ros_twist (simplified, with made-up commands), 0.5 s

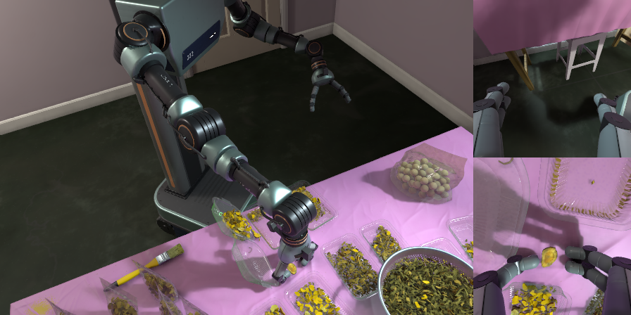R 638 -465 739, 1 0 -100, 31 95 0, 34, tips 0 -26 129, 12 25 130, -12 25 130. L 476 316 658, 53 -60 -60, -80 -58 -13, 126, tips 0 75 145, 12 -74 147, -12 -74 147. Camera 805 -894 1613, -40 58 -71, 87 47 -10

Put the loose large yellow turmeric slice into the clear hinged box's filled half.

right_twist: {linear: {x: 0.002, y: -0.001, z: 0.010}, angular: {x: 0.00, y: 0.00, z: 0.00}}
right_gripper: {position: 0.020}
right_thumb: {thumb_x: 0.000, thumb_y: 0.005, thumb_z: -0.001}
right_index: {index_x: 0.000, index_y: -0.012, index_z: -0.002}
right_middle: {middle_x: 0.000, middle_y: -0.014, middle_z: -0.002}
left_twist: {linear: {x: 0.000, y: -0.001, z: 0.000}, angular: {x: 0.00, y: 0.00, z: 0.00}}
left_gripper: {position: 0.126}
left_thumb: {thumb_x: 0.000, thumb_y: 0.000, thumb_z: 0.000}
left_index: {index_x: 0.000, index_y: 0.000, index_z: 0.000}
left_middle: {middle_x: 0.000, middle_y: 0.000, middle_z: 0.000}
